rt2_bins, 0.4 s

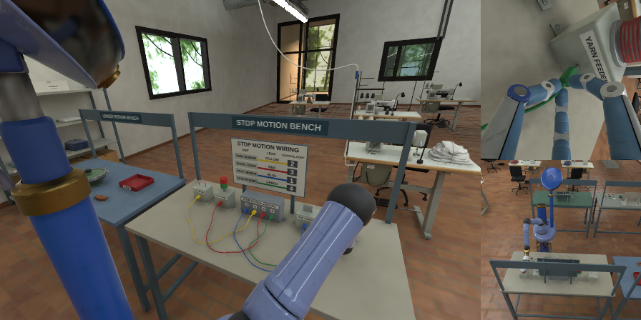R 685 -165 904, 78 -5 -63, 26 -88 39, 9, tips 0 -8 146, 17 10 146, -7 6 147. Base. Camera -153 -104 1604, 84 40 -37, 42 -91 -5

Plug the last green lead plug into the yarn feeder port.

0 135 127 128 128 128 128 255 128 122 133 128 128 128 121 131 132 128 128 128
